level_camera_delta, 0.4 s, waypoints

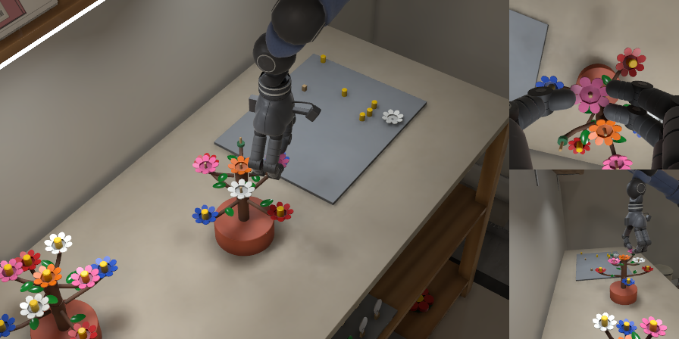R 7 1175 1188, -1 100 -3, -35 -3 -94, 33, tips 0 -33 160, 15 22 161, -15 23 161. Base. Camera 1390, -2 71 70, 100 3 0

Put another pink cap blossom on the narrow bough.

R502503504500500500521t500493505i500516505m500516505 B500500500
